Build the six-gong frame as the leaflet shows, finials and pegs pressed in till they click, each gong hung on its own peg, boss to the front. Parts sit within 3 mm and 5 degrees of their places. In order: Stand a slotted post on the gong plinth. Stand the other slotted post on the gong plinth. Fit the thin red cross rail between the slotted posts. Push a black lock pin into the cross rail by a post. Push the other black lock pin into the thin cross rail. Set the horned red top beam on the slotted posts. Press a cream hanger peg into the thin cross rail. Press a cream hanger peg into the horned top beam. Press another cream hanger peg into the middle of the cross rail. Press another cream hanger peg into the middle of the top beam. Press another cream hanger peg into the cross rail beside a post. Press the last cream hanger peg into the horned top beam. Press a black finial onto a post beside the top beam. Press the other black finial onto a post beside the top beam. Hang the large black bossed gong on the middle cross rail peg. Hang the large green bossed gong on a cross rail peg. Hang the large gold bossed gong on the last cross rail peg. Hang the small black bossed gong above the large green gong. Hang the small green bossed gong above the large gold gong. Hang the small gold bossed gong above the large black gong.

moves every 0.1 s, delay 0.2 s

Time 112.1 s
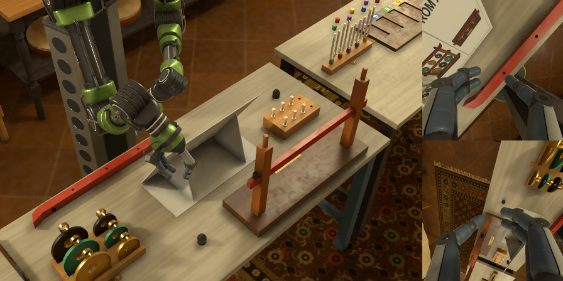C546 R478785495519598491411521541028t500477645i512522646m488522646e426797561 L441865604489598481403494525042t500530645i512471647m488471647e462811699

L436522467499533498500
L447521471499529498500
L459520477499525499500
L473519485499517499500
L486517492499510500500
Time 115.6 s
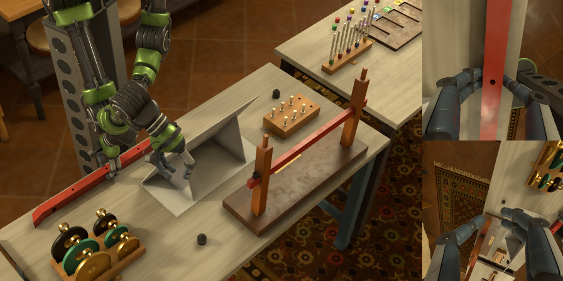C546 R478785495520598491411521541028t500477645i512522646m488522646e426797561 L409890586485598486432501574024t500521644i512479646m488480646e453802659

L502466501498499501500
L505464501496498501500
L517462503491495500500
L530459505486491498500
L545455507483488495500
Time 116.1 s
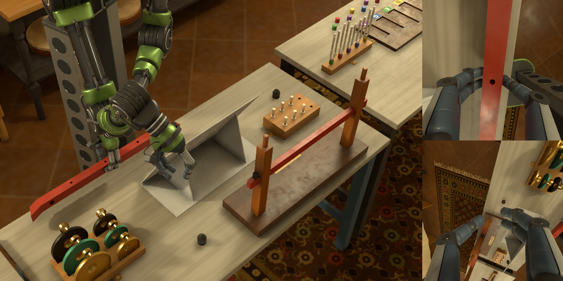C546 R478785495520598491411521541028t500477645i512522646m488522646e426797561 L409879586485598484432501573024t500521644i512479646m488480646e454805664

L556451509481486491500
L563448509481486488500
L567447509481486484500
L569447508482488481500
L570448508483489479500
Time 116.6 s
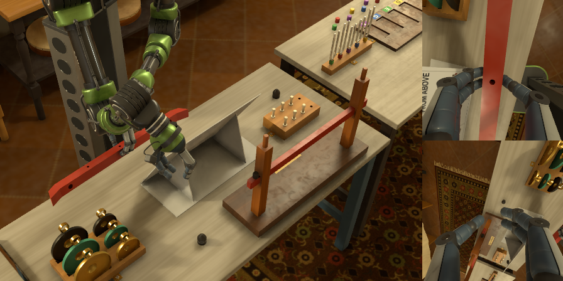C546 R478785495520598491411521541028t500477645i512522646m488522646e426797561 L423864588494593465424519562024t500521644i512479646m488480646e460810684

L571449507484491477500
L572451506485493476500
L573452505486495475500
L574453504488496475500
L575454502489498475500
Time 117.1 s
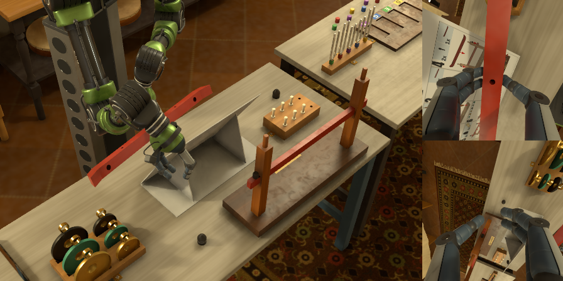C546 R478785495520598491411521541028t500477645i512522646m488522646e426797561 L450843591523580445425551543024t500521644i512480646m488480646e463811699

L576455501490499475500
L577457499490500476500
L578458498491502477500
L579460497492503479500
L580461495492504480500
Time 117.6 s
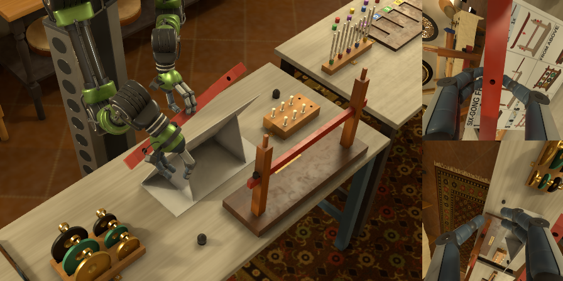C546 R478785495520598491411521541028t500477645i512522646m488522646e426797561 L482822592550556434447580529024t500521644i512480646m488480646e462810704

L581464494492504482500
L583465492492504483500
L584466491492505485500
L585468490492505487500
L585470489492506488500
